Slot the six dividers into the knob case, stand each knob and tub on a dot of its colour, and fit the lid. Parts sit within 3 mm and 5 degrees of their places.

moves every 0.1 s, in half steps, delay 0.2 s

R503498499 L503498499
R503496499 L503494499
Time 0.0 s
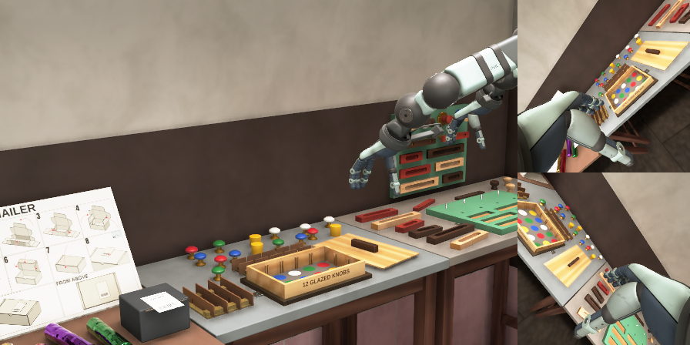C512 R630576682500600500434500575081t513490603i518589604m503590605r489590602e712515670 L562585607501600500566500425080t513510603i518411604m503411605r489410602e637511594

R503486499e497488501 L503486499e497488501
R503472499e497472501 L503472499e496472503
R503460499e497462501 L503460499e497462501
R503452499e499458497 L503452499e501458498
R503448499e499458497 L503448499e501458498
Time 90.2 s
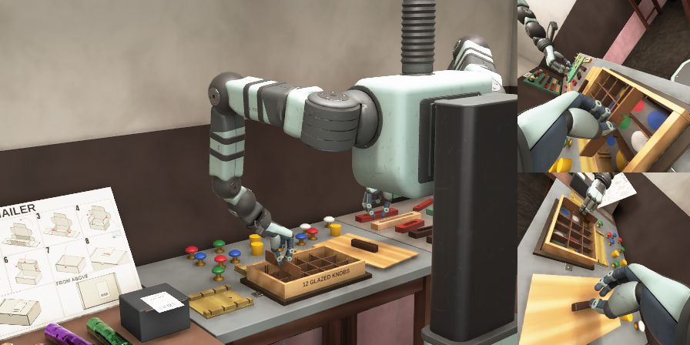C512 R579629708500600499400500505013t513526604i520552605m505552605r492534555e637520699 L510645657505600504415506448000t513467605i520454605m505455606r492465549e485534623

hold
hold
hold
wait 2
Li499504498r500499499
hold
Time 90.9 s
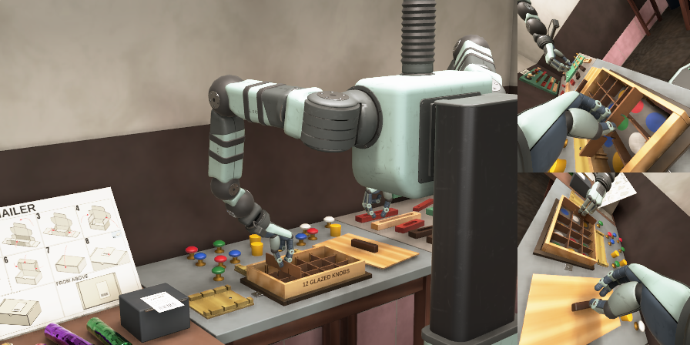C512 R579629708500600499400500505013t513526604i520552605m505552605r492534555e637520699 L511646657507600501415506447000t513467605i520454605m505455606r492465549e485535623

hold
hold
L499502497
L499506497
L499510497
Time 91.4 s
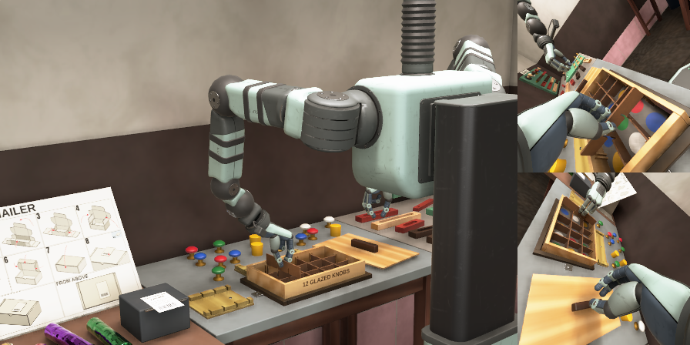C512 R579629708500600499400500505013t513526604i520552605m505552605r492534555e637520699 L510646657507600501415506447000t513467605i520455605m505455606r492464548e485536623

L501510498
L501510498
hold
hold
hold
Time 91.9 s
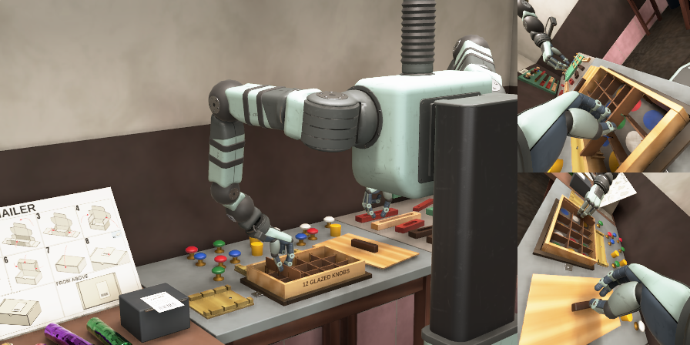C512 R579629708500600499400500505013t513526604i520552605m505552605r492534555e637520699 L511649657507600501415506447000t513467605i520454605m505455606r492464548e484538624

hold
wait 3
L501516498498500504500t502486495i498507498m499507497r500500501
L501530498499500506500t503478490i497510495m499510494
L501530498t503474487i497512494m499512493r500500499
L499524497i497513494
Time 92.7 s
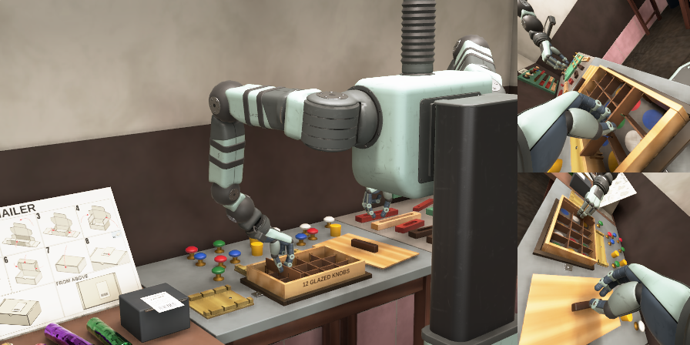C512 R579629708500600499400500505013t513526604i520552605m505552605r492534555e637520699 L511651657505600500415505448000t513466605i520455605m505456606r492464549e485541625

L499514497m499512493
L501508498t503476488
Lr499499499
hold
L499502497
